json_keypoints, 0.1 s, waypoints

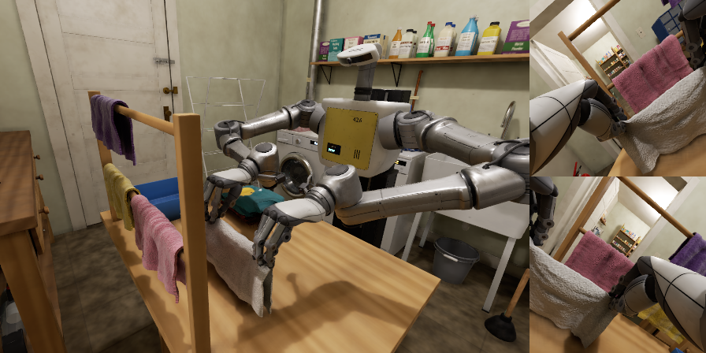R 744 23 935, 53 3 -85, 85 5 53, 1, tips 16 38 135, 27 54 136, 7 57 136, -11 53 130. L 746 218 936, 53 -5 -85, -84 6 -53, 0, tips 17 -39 135, 26 -55 135, 7 -56 137, -11 -50 130. Base. Camera 1026 521 1252, -63 -69 -34, -75 66 4
{"right": {"points": [680.8, 19.1, 1036.3, 735.6, 22.7, 929.1, 753.2, 23.7, 940.1], "thumb": [16.4, 38.3, 135.2], "index": [26.6, 53.9, 135.7], "middle": [6.8, 56.6, 136.4], "ring": [-11.4, 52.6, 130.2]}, "left": {"points": [682.8, 223.3, 1037.3, 737.7, 218.5, 930.3, 755.0, 217.2, 941.1], "thumb": [16.6, -39.0, 134.5], "index": [25.9, -55.1, 135.4], "middle": [7.1, -56.1, 136.5], "ring": [-11.4, -50.4, 129.7]}, "base": [0.0, 0.0, 0.000]}

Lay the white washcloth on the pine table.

{"right": {"points": [633.3, 19.6, 1002.4, 684.3, 22.9, 893.4, 701.6, 24.1, 903.4], "thumb": [19.4, 63.4, 126.2], "index": [22.0, 41.9, 130.8], "middle": [6.0, 48.0, 132.1], "ring": [-11.4, 53.2, 130.7]}, "left": {"points": [635.1, 223.1, 1002.6, 687.0, 219.0, 894.0, 704.2, 217.7, 904.1], "thumb": [18.8, -59.7, 127.0], "index": [22.8, -44.8, 130.9], "middle": [6.2, -48.9, 132.4], "ring": [-11.4, -51.0, 130.6]}, "base": [-0.1, -0.5, 0.001]}
